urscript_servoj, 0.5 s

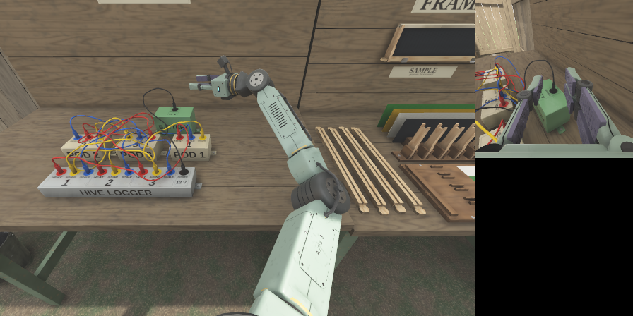R joints 35 80 -59 68 117 -48 135, 973 139 228, 49 85 -17, 87 -50 1, 34. Torso joints 613. Base. Head 0 40. Camera 241 0 502, 77 0 -64, 0 -100 0
servoj([0.6155, 1.3968, -1.0278, 1.1859, 2.0336, -0.8395, 2.3580])
rq_move(183)
set_torso([0.613])
set_base([0.000, 0.000, 0.0000])
set_head([-0.0004, 0.6996])

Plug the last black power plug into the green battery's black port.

servoj([0.6174, 1.4329, -1.0245, 1.1729, 2.0550, -0.8523, 2.3702])
set_base([0.000, 0.000, -0.0001])
